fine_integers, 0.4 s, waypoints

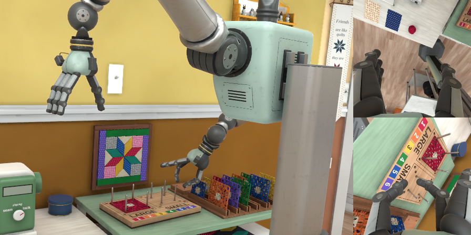R 444 -171 140, 37 37 -85, 76 42 51, 18, tips 0 -19 145, 23 101 130, 0 17 146, -23 100 131. L 341 444 484, 0 0 -100, 0 -100 0, 126, tips 0 76 145, 23 -74 147, 0 -74 147, -23 -74 147. Base. Camera -561 1167 635, 61 -78 -14, -78 -63 8
44430,-17057,14002,14197,25233,7863,1806,0,-1865,14513,2303,10121,13050,0,1711,14613,-2303,10047,13111,34131,44437,48407,31396,-5,-27,12610,0,7574,14486,2303,-7409,14653,0,-7409,14653,-2303,-7409,14653,0,0,0

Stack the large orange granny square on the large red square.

39022,-27004,16301,10682,30021,5080,1778,0,-1928,14488,2303,10277,12900,0,1771,14610,-2303,10374,12788,34093,44402,48421,31395,-5,-31,12610,0,7574,14486,2303,-7410,14652,0,-7410,14652,-2303,-7410,14652,10,23,1
